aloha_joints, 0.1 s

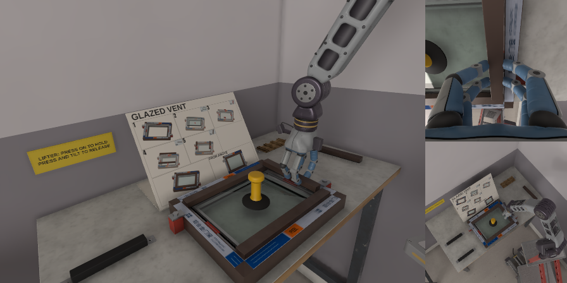R joints -36 28 124 -1 24 104, 643 274 67, 6 3 -100, 40 -91 -1, 19, tips 18 -18 145, 18 17 146, -18 18 145, -18 -17 145. Torso joints 445. Base. Camera 107 625 429, 91 -18 -37, -22 -97 -6
[-0.634, 0.491, 2.157, -0.021, 0.423, 1.807, 0.15, 0.018, -0.018, 0.145, 0.018, 0.017, 0.146, -0.018, 0.018, 0.145, -0.018, -0.017, 0.145, 0.445, 0.000, 0.000, 0.000]

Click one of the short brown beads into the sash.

[-0.637, 0.488, 2.174, -0.017, 0.413, 1.807, 0.04, 0.018, 0.010, 0.131, 0.018, -0.024, 0.120, -0.018, -0.022, 0.121, -0.018, 0.022, 0.122, 0.445, 0.000, 0.000, 0.000]
